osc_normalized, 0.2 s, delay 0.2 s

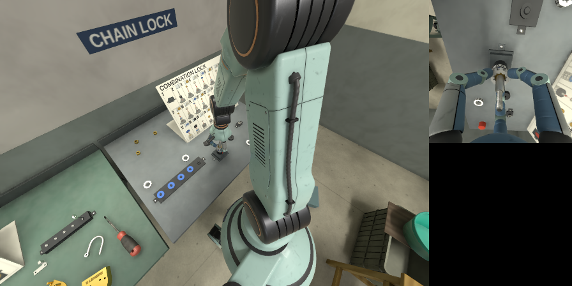R 290 -147 80, 0 0 -100, 91 -42 0, 29, tips 0 -24 146, 19 11 146, -19 11 146. Base. Camera 23 159 672, 41 -41 -82, -71 -71 0

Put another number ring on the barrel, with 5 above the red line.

[0.000, -0.001, -0.003, 0.000, 0.000, 0.000, 0.79, 0.000, 0.000, 0.000, 0.000, 0.000, 0.000, 0.000, 0.000, 0.000, 0.000, 0.000, 0.000]
